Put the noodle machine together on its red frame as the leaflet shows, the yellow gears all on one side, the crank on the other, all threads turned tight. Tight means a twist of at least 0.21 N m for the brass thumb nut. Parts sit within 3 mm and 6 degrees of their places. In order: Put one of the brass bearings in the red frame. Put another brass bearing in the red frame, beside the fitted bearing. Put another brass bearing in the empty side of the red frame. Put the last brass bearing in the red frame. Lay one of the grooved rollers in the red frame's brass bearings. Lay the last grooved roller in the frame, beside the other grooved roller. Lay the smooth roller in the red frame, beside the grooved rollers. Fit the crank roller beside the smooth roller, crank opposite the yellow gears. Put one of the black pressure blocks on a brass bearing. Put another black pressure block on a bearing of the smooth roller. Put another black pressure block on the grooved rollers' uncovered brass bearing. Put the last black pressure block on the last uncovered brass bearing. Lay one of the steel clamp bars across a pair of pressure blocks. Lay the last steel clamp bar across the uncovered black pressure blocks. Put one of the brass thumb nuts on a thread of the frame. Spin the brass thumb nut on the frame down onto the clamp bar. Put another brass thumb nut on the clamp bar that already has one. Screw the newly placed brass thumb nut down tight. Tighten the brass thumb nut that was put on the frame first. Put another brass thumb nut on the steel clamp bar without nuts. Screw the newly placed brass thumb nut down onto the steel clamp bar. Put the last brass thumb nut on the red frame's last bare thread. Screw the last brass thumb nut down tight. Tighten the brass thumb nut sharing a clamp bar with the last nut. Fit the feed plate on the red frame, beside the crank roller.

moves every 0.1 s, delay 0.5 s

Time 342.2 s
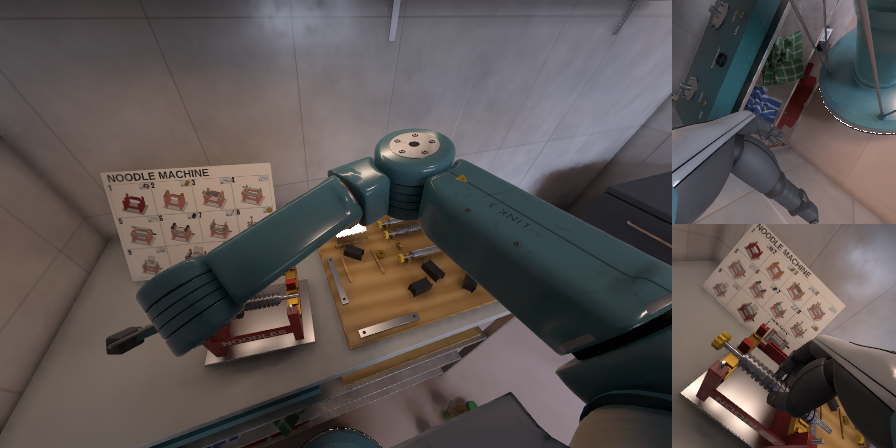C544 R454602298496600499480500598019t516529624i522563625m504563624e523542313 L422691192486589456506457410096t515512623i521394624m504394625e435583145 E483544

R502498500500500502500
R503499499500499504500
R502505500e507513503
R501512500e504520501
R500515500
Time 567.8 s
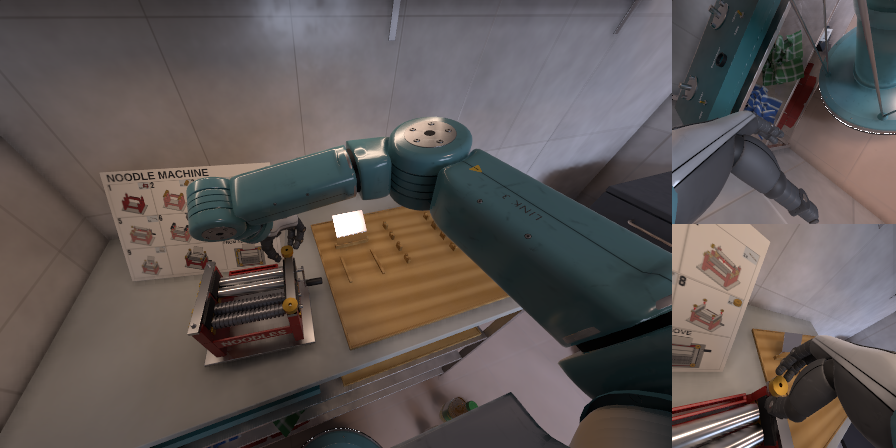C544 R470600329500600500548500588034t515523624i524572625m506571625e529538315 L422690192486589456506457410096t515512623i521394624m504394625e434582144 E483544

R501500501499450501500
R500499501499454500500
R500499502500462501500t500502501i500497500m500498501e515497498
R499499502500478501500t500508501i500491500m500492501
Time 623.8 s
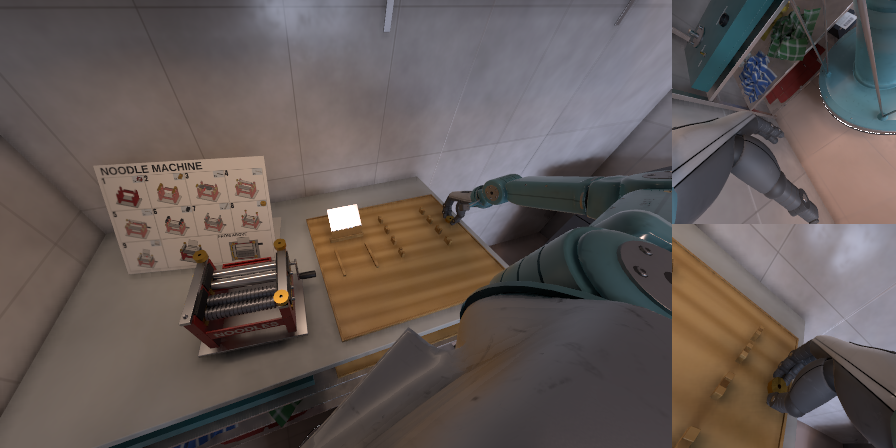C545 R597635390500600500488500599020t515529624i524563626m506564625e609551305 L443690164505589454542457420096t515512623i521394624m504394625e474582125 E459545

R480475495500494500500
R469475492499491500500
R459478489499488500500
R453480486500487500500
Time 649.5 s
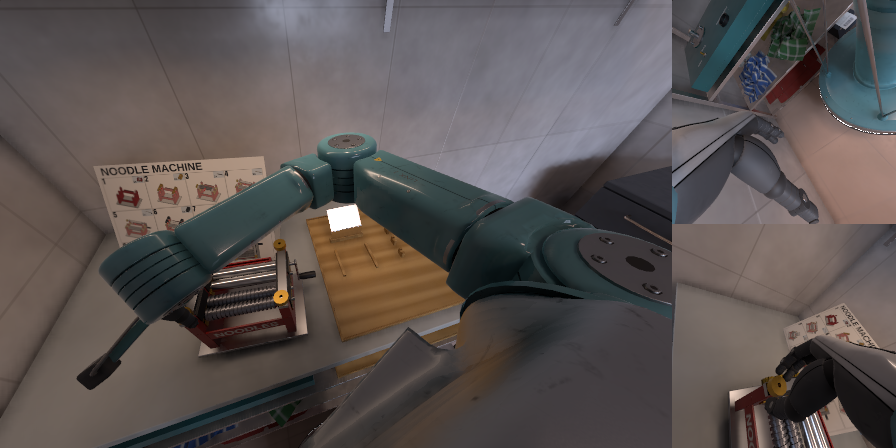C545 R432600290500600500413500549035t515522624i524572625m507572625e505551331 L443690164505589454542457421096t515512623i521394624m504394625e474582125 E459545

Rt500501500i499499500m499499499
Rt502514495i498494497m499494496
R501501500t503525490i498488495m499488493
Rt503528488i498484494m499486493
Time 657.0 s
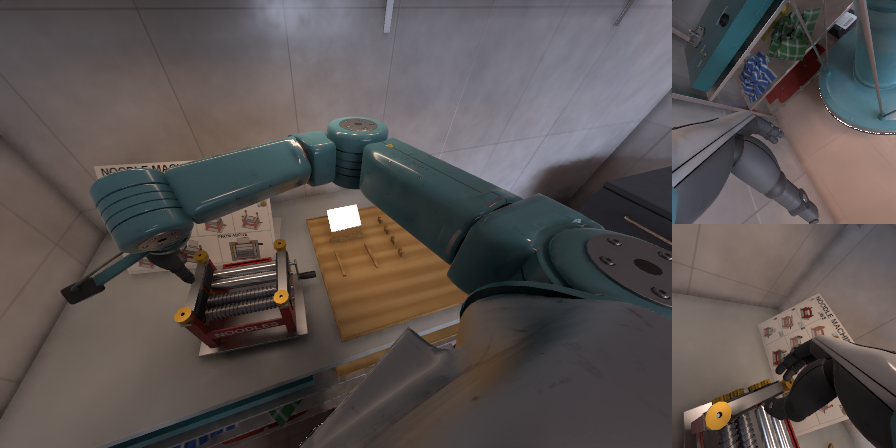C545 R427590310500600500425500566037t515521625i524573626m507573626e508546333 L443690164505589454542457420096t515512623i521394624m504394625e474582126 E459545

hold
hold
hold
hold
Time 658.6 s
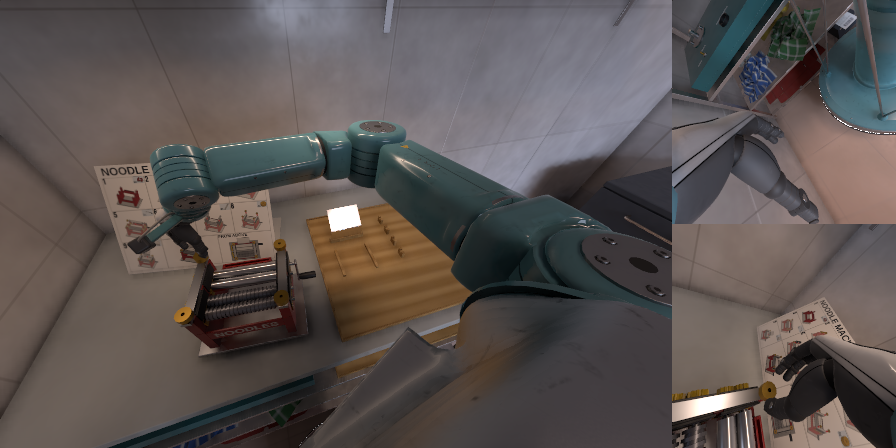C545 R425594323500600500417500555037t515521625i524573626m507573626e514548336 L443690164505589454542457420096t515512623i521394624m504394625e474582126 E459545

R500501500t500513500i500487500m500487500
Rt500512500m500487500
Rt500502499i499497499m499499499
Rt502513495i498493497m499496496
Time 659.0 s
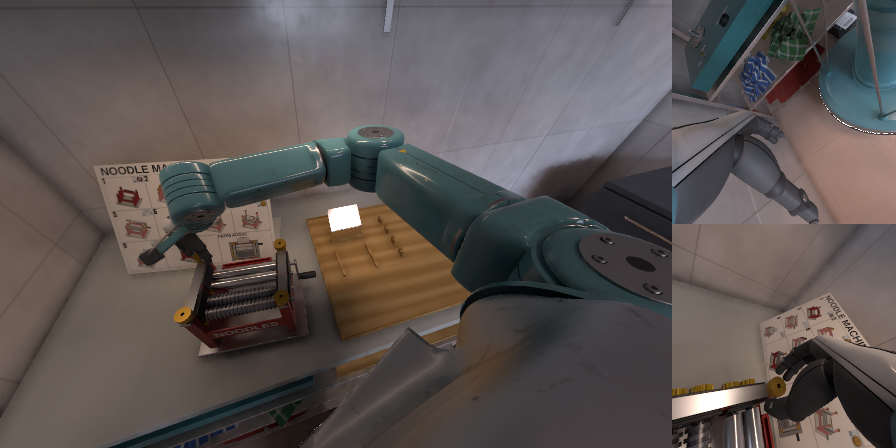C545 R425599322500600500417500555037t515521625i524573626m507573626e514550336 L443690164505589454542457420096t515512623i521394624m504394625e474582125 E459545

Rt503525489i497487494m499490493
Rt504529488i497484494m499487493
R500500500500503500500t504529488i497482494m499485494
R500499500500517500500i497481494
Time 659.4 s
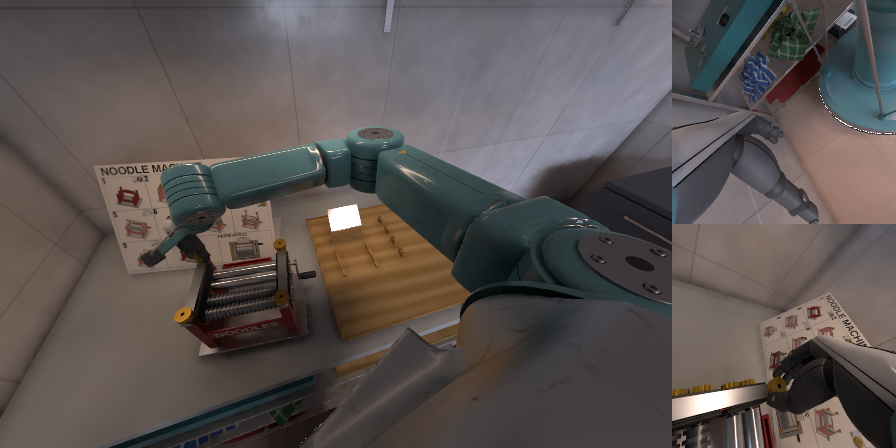C545 R425599323499600500417499556020t515529626i525564627m507564627e514551336 L443690164505589454542457421096t515512623i521394624m504394625e474582125 E459545

R499499499500533500500
R498500499500541500500
R497500499500543500500e465500478
R497499500500543500500t513529488i496486494m500484493
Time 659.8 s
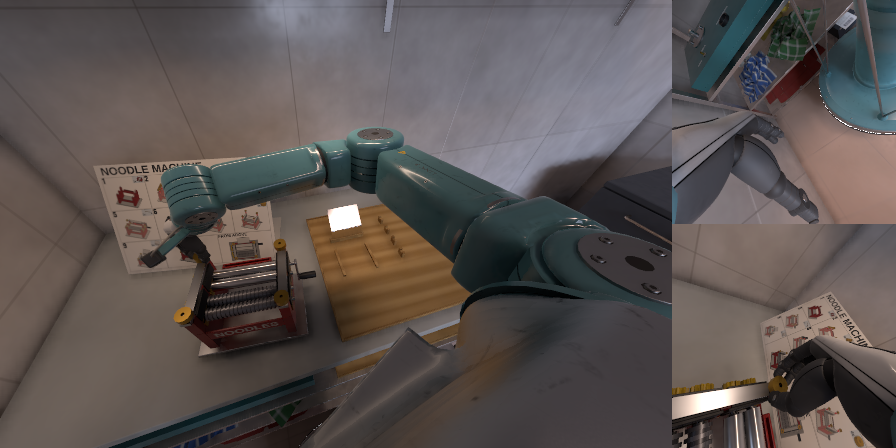C545 R425600322500600500417499556018t515531624i524565625m506564624e514551336 L443690164505589454542457421096t515512623i521394624m504394625e474582125 E459545

R498499500500540499500e467497475
R499499499500526499500t521529488i497489495m499483492
hold
R500499500
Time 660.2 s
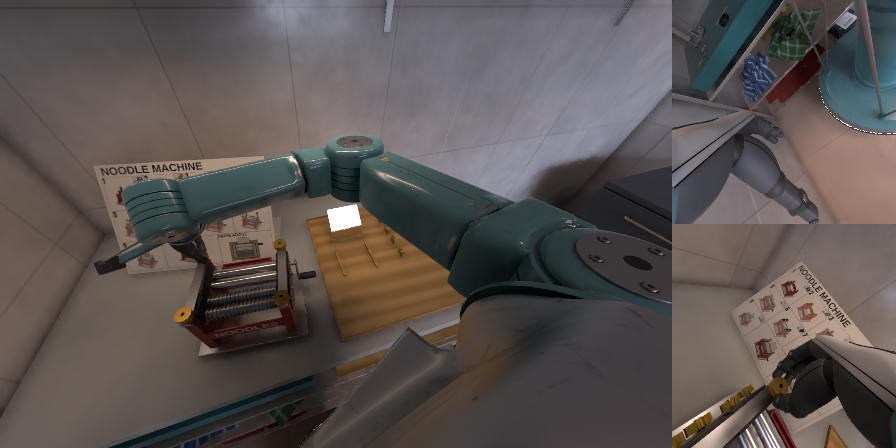C545 R424600322499600500451500587016t506532623i525561625m506565625e506552332 L443690164505589454542456421096t515512623i521394624m504394625e474582125 E459545

hold
Rt516529488i496487496m501481492
hold
R499499502
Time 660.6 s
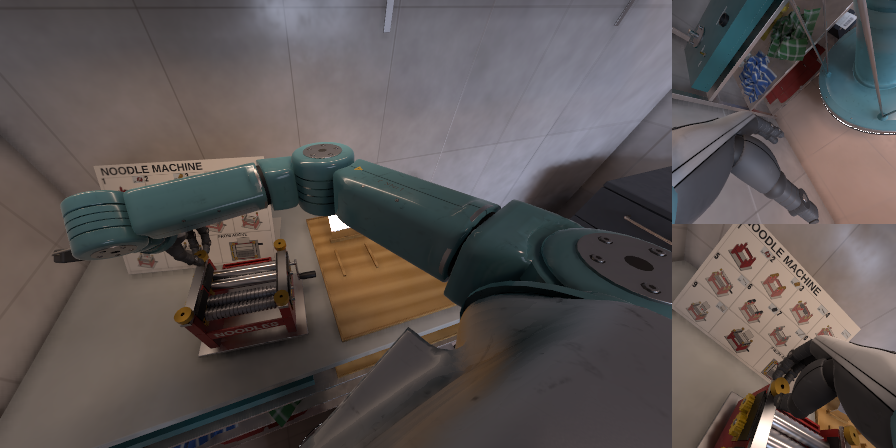C545 R424600322500600500495500600016t508532623i525559624m505566625e494552323 L443690164505589454542457420096t515512623i521394624m504394625e474582126 E459545

R499499502
Rt516530487i496487494
hold
hold
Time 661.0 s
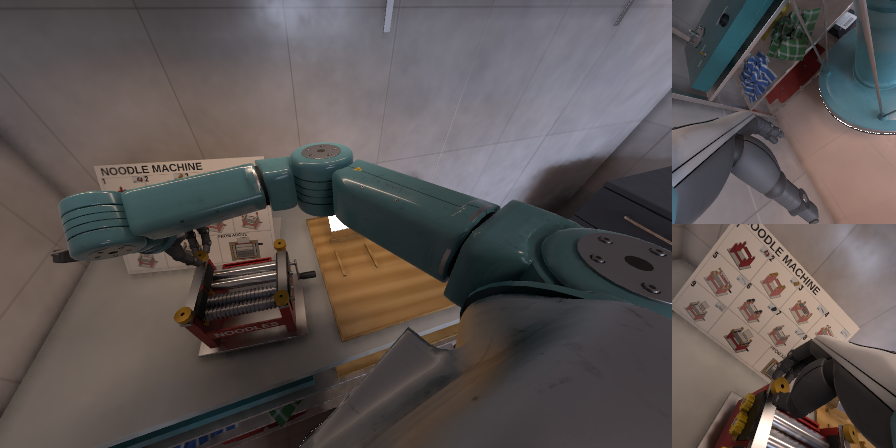C545 R424600322500600500495500600016t509532623i525560625m506566626e494552323 L443690164505589454542457420096t515512623i521394624m504394625e474582126 E459545

Rt509516495i498493498m499490496
Rt499500500i500500501m500499500
Rt499499500i500501500m500501500
Rt500499500i500502500m501502500
Rt501500500i500502500m500502500
Rt501499500i500503500m500503500
Rt504493500i500511500m500507500
Rt506492500i499509500m500505499
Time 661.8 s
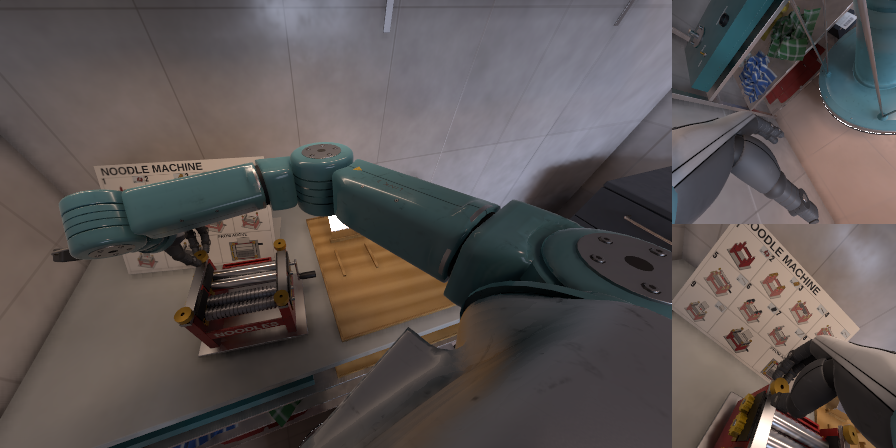C545 R424600322500600500495500600018t510530624i525560625m506566626e494551323 L443690164505589454542457420096t515512623i521394624m504394625e474582126 E459545

Rt505495500m500501499
R500500500t502499500
R501500500500491500500t501501500
R504500501500474500500
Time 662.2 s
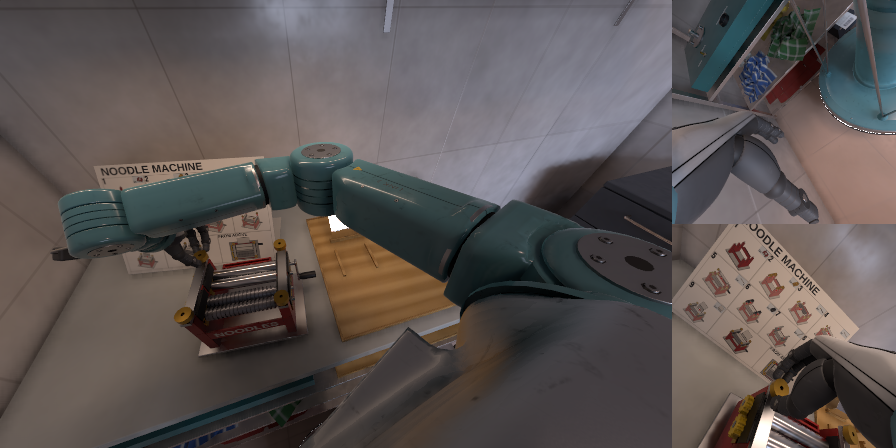C545 R424600323500600500495500600024t509527624i525563625m507569626e493551322 L443690164505589454542457420096t515512623i521394624m504394625e474582126 E459545

R505500501500461501500e533494526
R504500501500457501500
R502500500500457500500
R500500500499457500500
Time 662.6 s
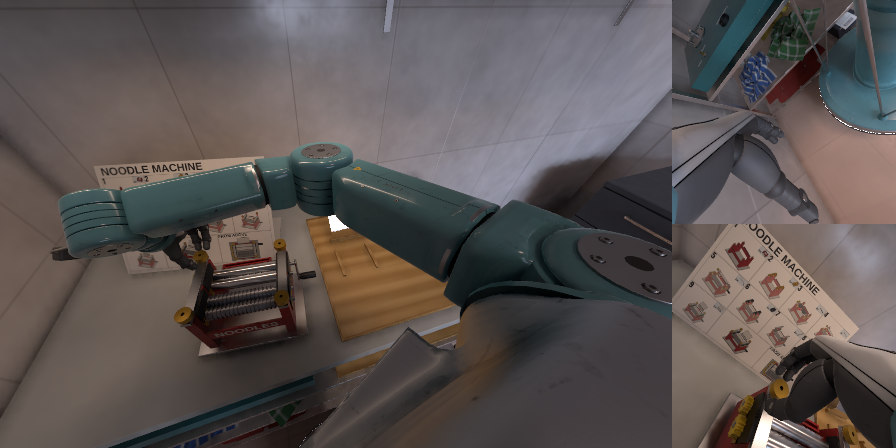C545 R424600323500600500495500600037t515521624i524572625m507573625e493551322 L443690164505589454542457420096t515512623i521394624m504394625e474582126 E459545

R500500500499467500500t500505500i500495500m500495500
R500500500500483500500t500510500i500489500m500489500
Rt500511500i500488500m500488500
Rt500510500i500494500m500490500
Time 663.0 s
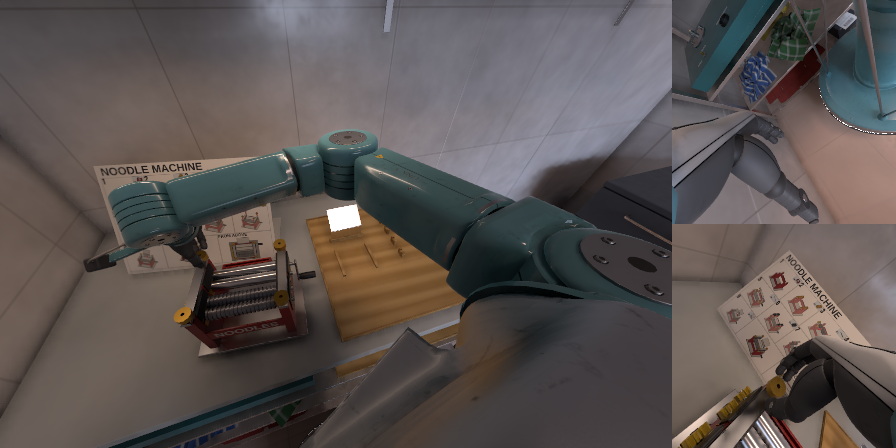C545 R425599323500600501456499590036t515521624i524572625m507572625e505550331 L443690164505589454542457420096t515512623i521394624m504394625e474582125 E459545

Rt501503499i499496499m499498499
Rt502516494i498490496m499494496
Rt503527489i497484494m499488493
Rt503530487i497482493m499486493
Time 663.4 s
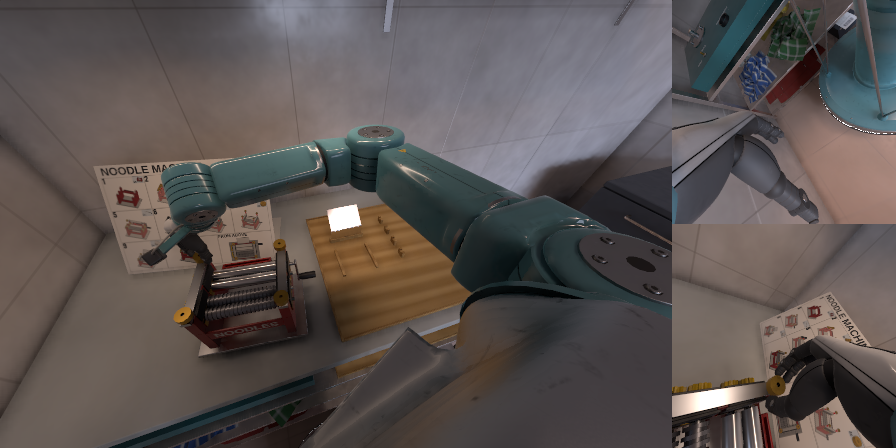C545 R425599323500600500417500555030t515524624i524569625m507569625e515550336 L443690164505589454542457420096t515512623i521394624m504394625e473582125 E459545

R500500499499510500500t504530488i497481494e495497498
R499500498499526500500
R498500498500538500500m500486494
R497500499501542500500
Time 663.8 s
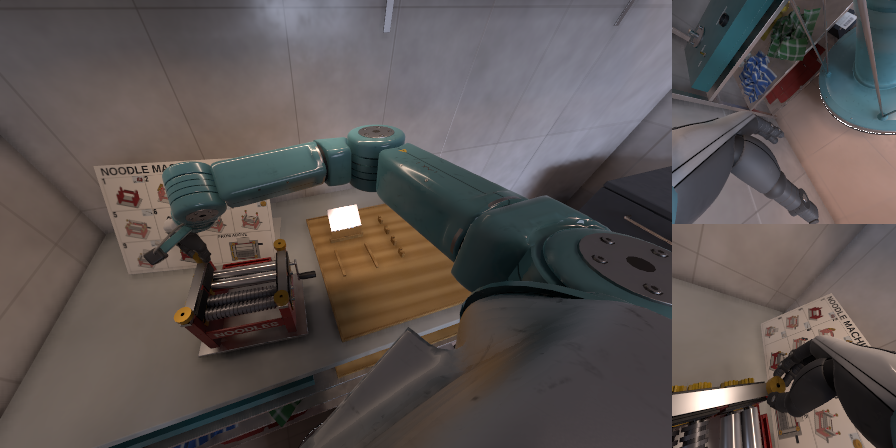C545 R425599323500600501416500554019t515530624i524564626m506562625e515550336 L443690164505589454542457421096t515512623i521394624m504394625e474582125 E459545

R497500499500543500500t511530488i497484494e464500477
R497500500500543500500t515530488i497486494m499484492
R498499500500534499500t520529488i497488495m498483492
R499499499500518499500t524529489m498482492
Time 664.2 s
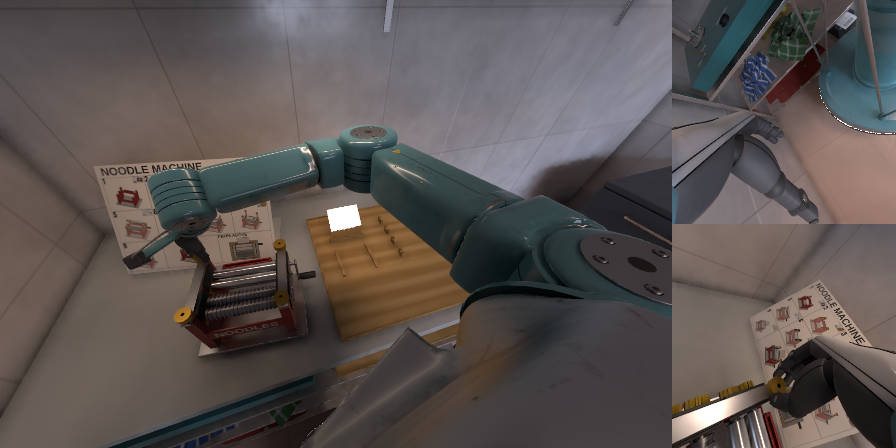C545 R425600323500600500431500573017t510531623i524563626m506562625e511550335 L443690164505589454542457421096t515512623i521394624m504394625e474582125 E459545

hold
Rt526529489i497487495m500484493
Rt527529488
Rt514515497i498493498m499492497
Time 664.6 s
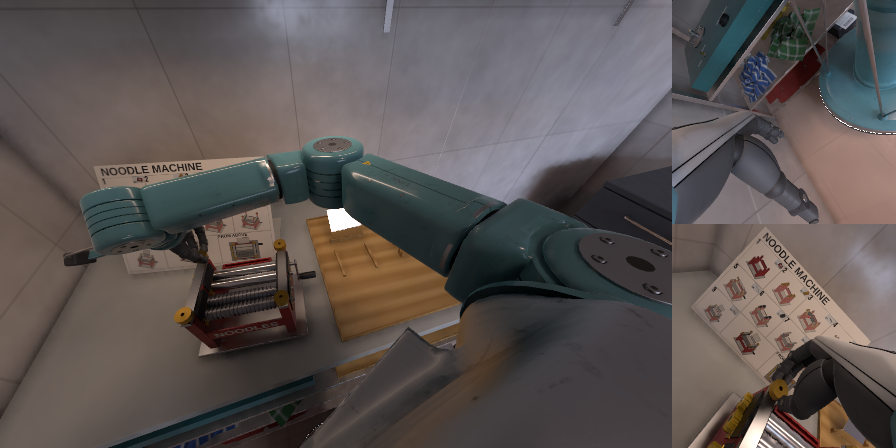C545 R424600323500600500484500599013t500533621i524558624m507563625e498551326 L443690164505589454542456421096t515512623i521394624m504394625e474582125 E459545

Rt499500500i499500500m499500500
Rt499499500i499501500m499500500
Rt501498500i499502500m500501500
Rt502498500i499502500m500501499
Rt502497500i500503500m500502499
Rt508491502i500510500m500508500
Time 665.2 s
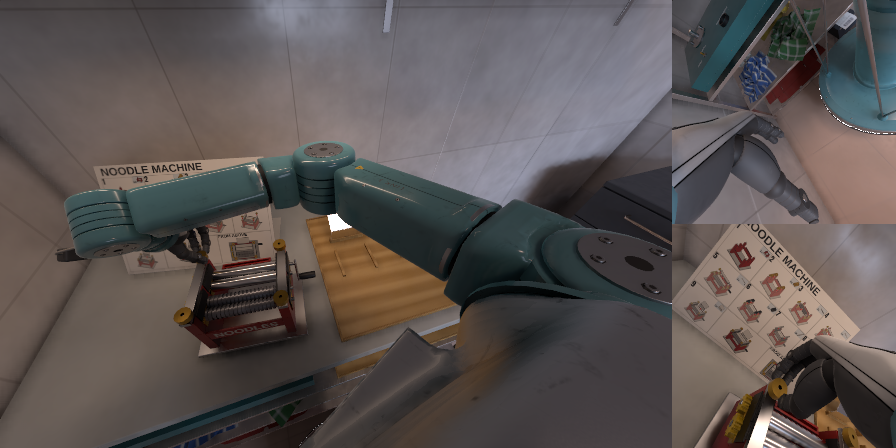C545 R424600323500600500493500600012t501534621i526559625m507562625e494551323 L443690164505589454542457421096t515512623i521394624m504394625e473582125 E459545

Rt512489502i500512500m501509500
Rt512493502i499508500
Rt508498501i499502500m501500500
R500499500m500498500
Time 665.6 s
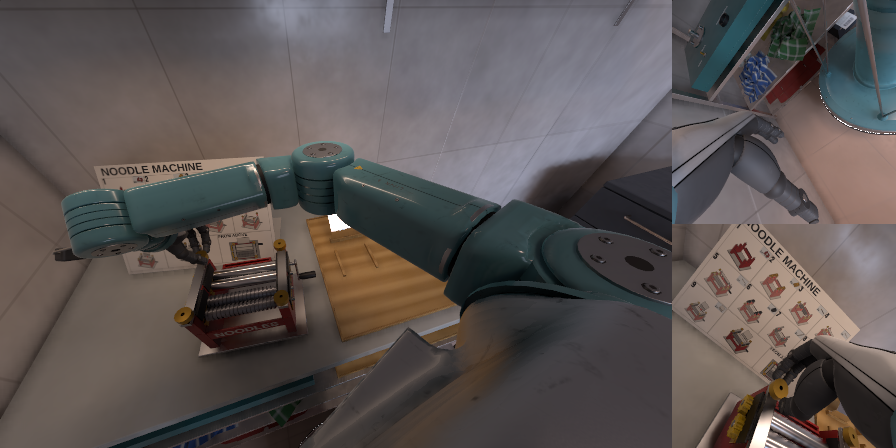C545 R424600323500600500494500600018t498531621i525561625m506565625e494551323 L443690164505589454542457421096t515512623i521394624m504394625e474582126 E459545

R500497500
R500492500t501501500e500492501
R500486500e501484502
R500485500t501500500e500483501
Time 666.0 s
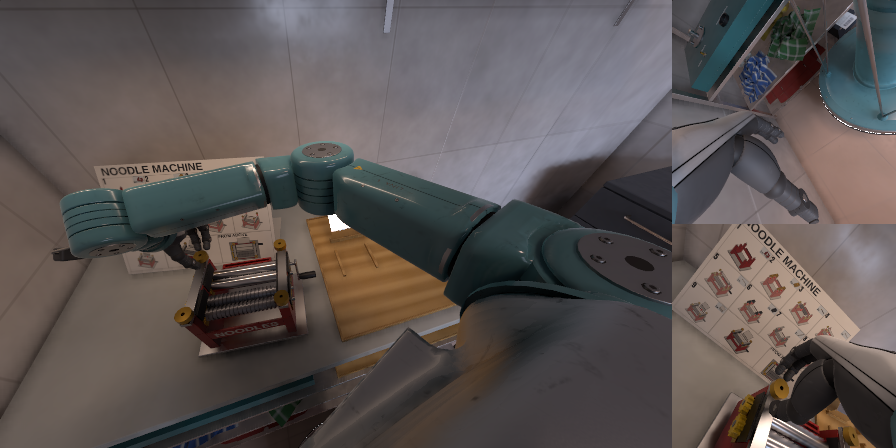C545 R424600323500600500494500600038t510521623i525573625m506574625e494551323 L443690164505589454542457420096t515512623i521394624m504394625e474582126 E459545

R500488500e501489501
R500492500
R500497500500500500500
hold
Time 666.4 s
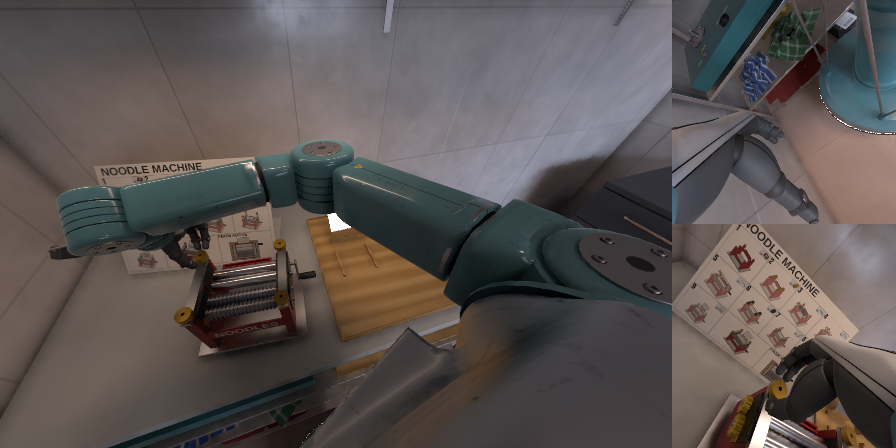C545 R423598323500600500494500600036t514521624i524572625m507572625e494550323 L443690164505589454542457420096t515512623i521394624m504394625e474582126 E459545

hold
hold
hold
hold
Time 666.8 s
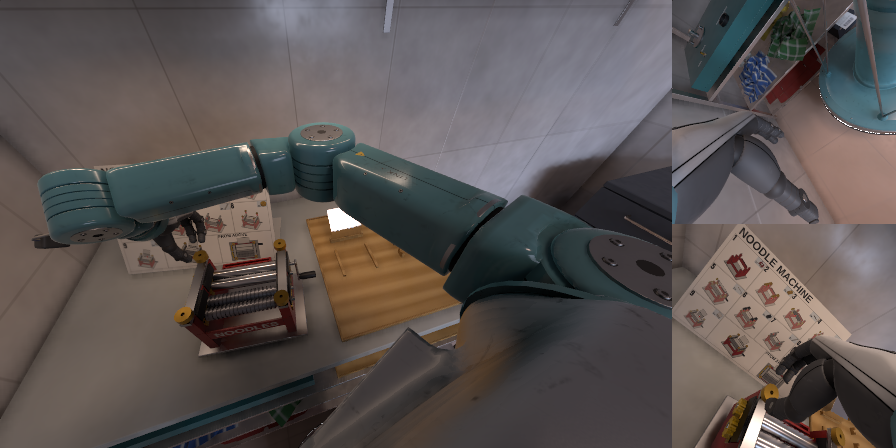C545 R424593323500600500494500600036t515521624i524572625m507572625e494545323 L443690164505589454542457420096t515512623i521394624m504394625e474582126 E459545

R500501500
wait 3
Rt500499501i500502501
Rt500492502i500510502m500505501
Rt500481502i499520502m499516502
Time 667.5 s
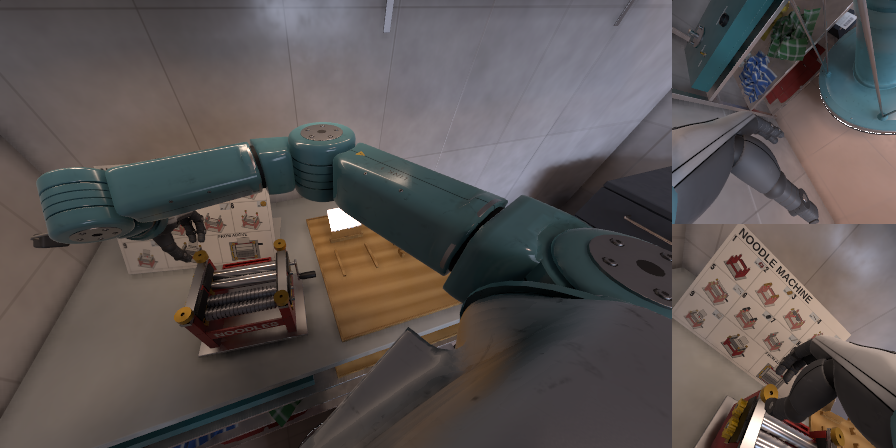C545 R424593323500600500494500600036t515521624i524572625m507572625e494545323 L443690164505589454542457420096t515512623i521394624m504394625e474582126 E459545

Rt501474499i497528499m498527501
Rt501475497i497520498m498527499
Ri498512497
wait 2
Rm500501500
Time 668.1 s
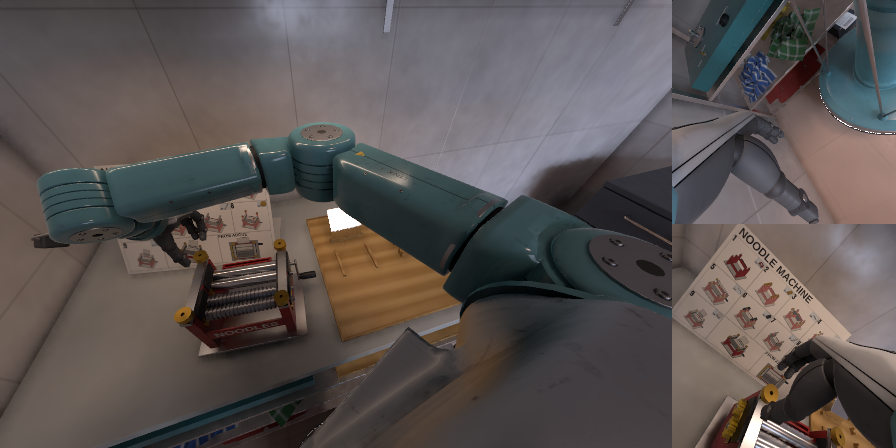C545 R424593323500600500494500600063t515508626i524588628m506583627e494545323 L443690164505589454542457420096t515512623i521394624m504394625e474582126 E459545

R501497500t500505501i500495501m500495500
R502492500500500501500t500511501i500489501m500489500e502491502
R504482502499500502500t500513501i500487501m500489500e506482505
R506471504497499503500t500513500i500489500m500489500e512480509
R511463508495499505500t499512500i500489500m500488500e521485515
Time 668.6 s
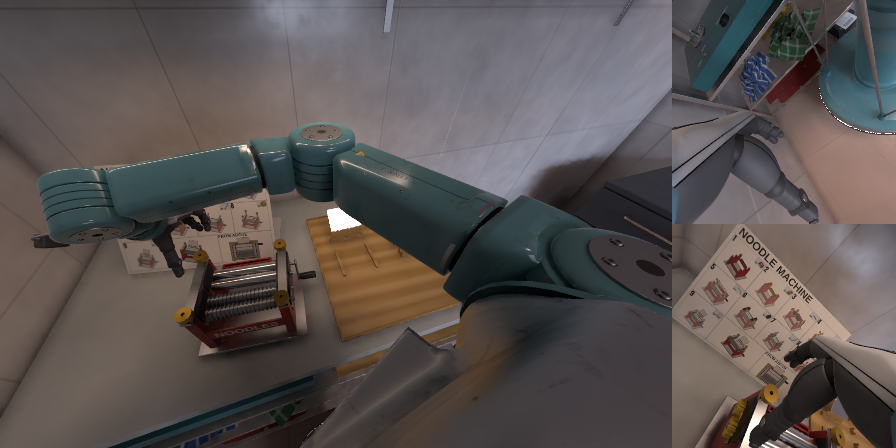C545 R424593323500600500494500600096t515488623i521605624m504606626e494545323 L443690164505589454542457420096t515512623i521394624m504394625e474582126 E459545

R518458513493499508500t499513500i500490500m500488500
R527460518490499512500t500513500i500489500m500488500
R535467524486499515500t500511500i500489500m500488500
R541477528484499517500t500509500i500488500m500488500
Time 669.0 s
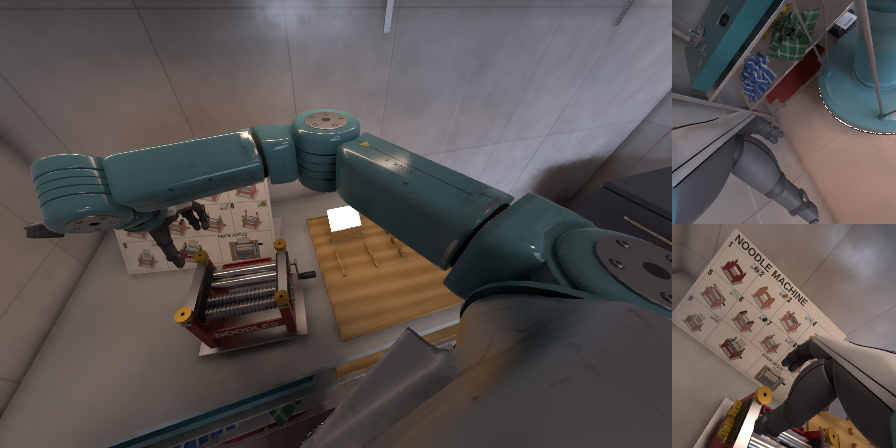C545 R425587323498600499494501600079t516500624i521593626m504595626e495541324 L443690164505589454542457420096t515512623i521394624m504394625e474582126 E459545

R544484531483500518500t500508500i500494500m500494500
R546492531483501517500t500502500i500496500m500496500e577518514
R547500531483502516500m500499500e575517505
R547508531483503515500t501505499i500494499m500496499
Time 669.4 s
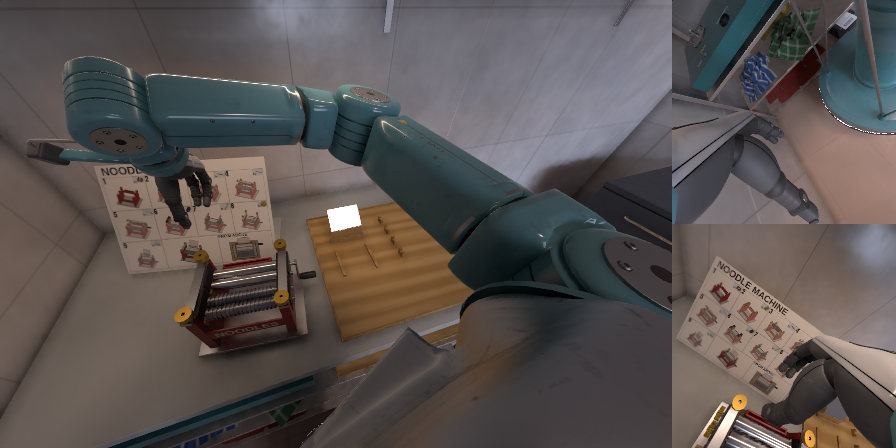C545 R431572328486598489492510599052t515514624i521581626m505581626e508536333 L443690164505589454542457420096t515512623i521394624m504394625e474582126 E459545

R545515531484503513500t500502500i500499500m500499500
R544521530486504511500t500505499i500497499m500498499
R543525529487504510500t500499500i500502500m500501500
R543527528488504509500
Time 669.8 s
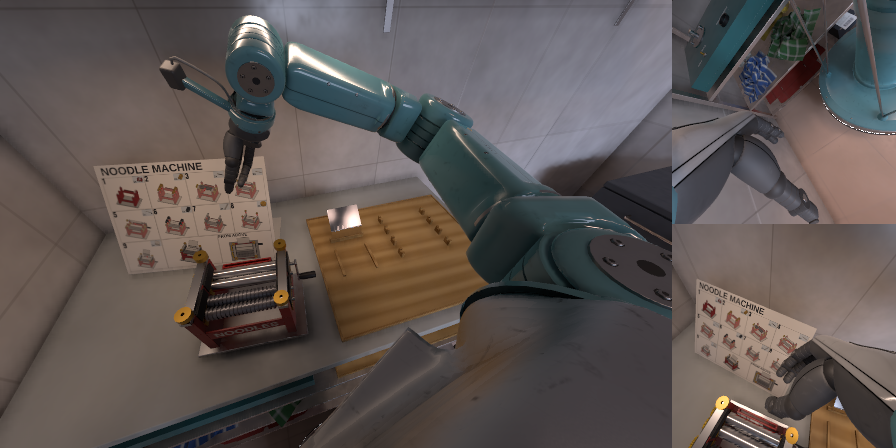C545 R451564341459584464485533593032t515523624i521570626m505570626e539541342 L443690164505589454542457420096t515512623i521394624m504394625e474582125 E459545

R542528528489505508500
R542528528489505507500
R542527527490504507500
R542527527491504506500
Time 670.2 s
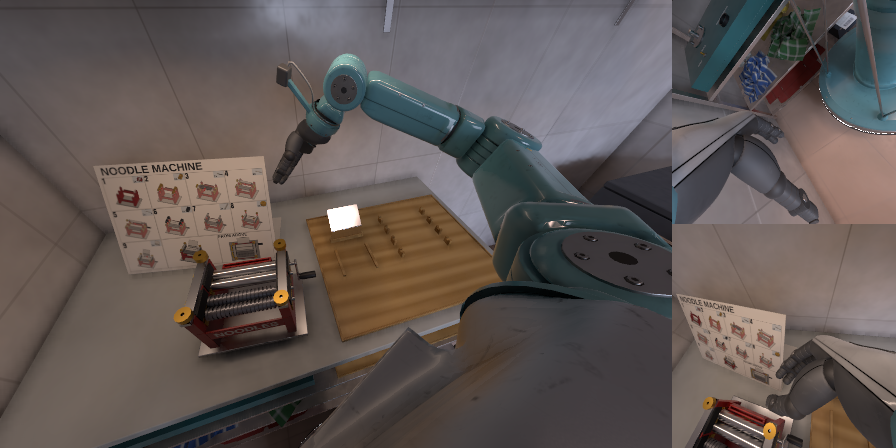C545 R470570353443565450482550585026t515526624i521566625m505568625e567549339 L443690164505589454542457420096t515512623i521394624m504394625e474582125 E459545

R542527527492504505500
R541527527493504504500
R541527527493504503500
R539528525494503503500
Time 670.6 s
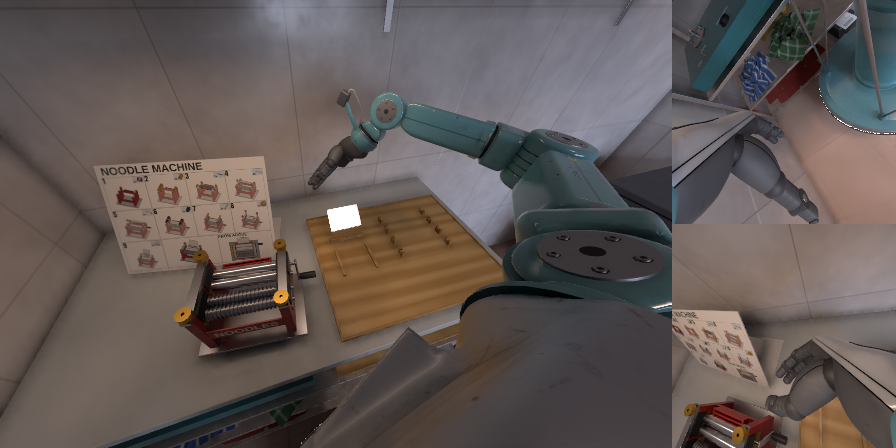C545 R488581365432548444481561577029t515525624i521568625m505569625e584550331 L443690164505589454542457420096t515512623i521394624m504394625e474582125 E459545

R535531523495503502500
R529535519497502501500e487513506
R521537513498501501500
R513534508
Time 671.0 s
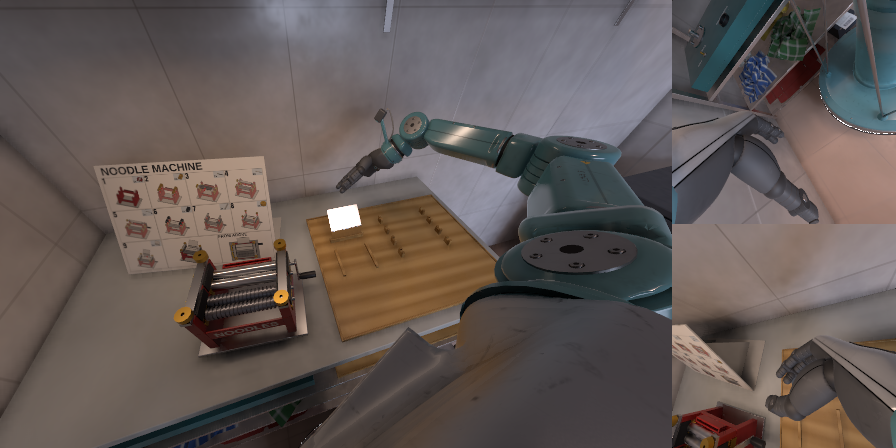C545 R506593377426536444480568570029t515525624i521568625m505569625e589551327 L443690164505589454542457420096t515512623i521394624m504394625e474582125 E459545

R506531504
R502523502500501500500
R500514500
R500508500
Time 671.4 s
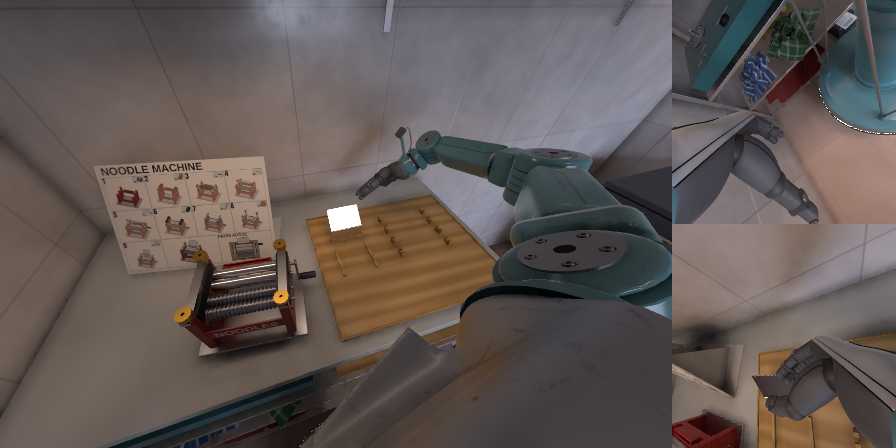C545 R520606386423530444480572566029t515525624i521568625m505569625e586556329 L443690164505589454542457421096t515512623i521394624m504394625e474582125 E459545

hold
hold
hold
R498501498
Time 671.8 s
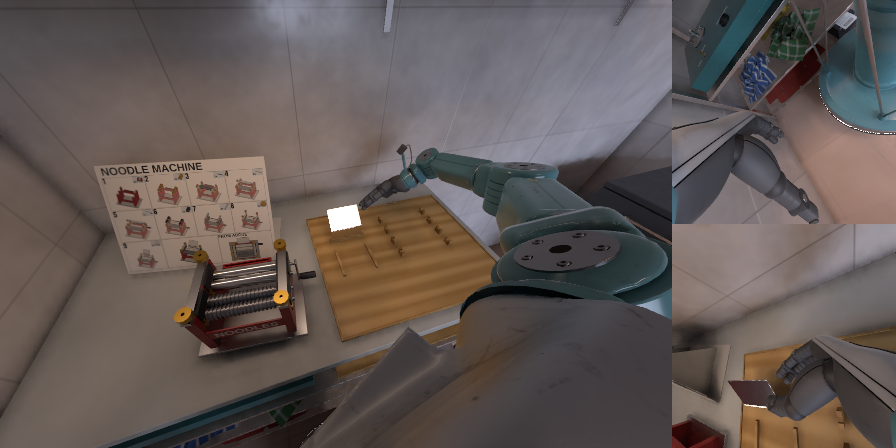C545 R522618388422529444480573566029t515525624i521568625m505569625e580563331 L443690164505589454542457420096t515512623i521394624m504394625e474582125 E459545

R494502495499500499500
R488504491498500499500
R484506488
R482507487499500500500
R482506487
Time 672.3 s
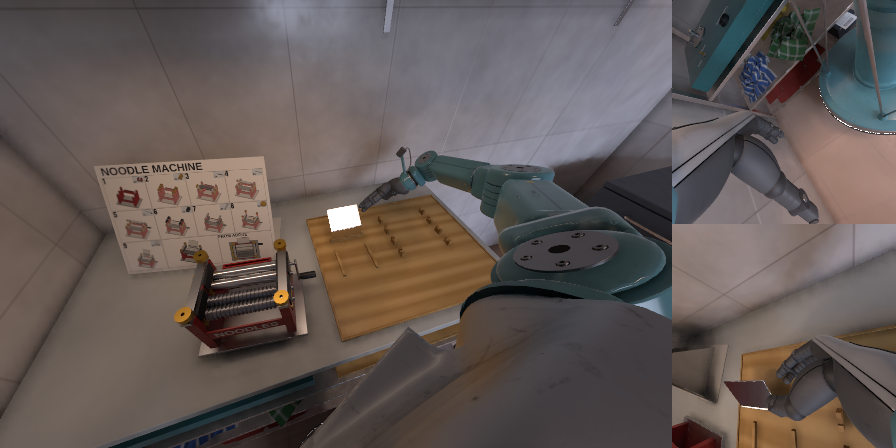C545 R522619388422529444480573566029t515525624i521568625m505569625e579564331 L443690164505589454542457420096t515512623i521394624m504394625e474582126 E459545

R484506489
R488505491
R492503494
R495501497
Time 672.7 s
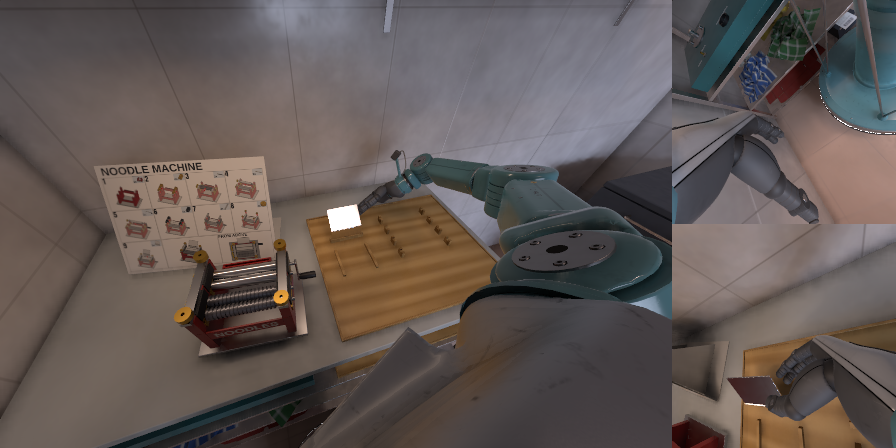C545 R517621384422529444481574564029t515525624i521568625m505569625e581564330 L443690164505589454542457421096t515512623i521394624m504394625e474582126 E459545

hold
R499500499
Rt500502500i500498500m500498500
Rt500504500i500495500m500495500
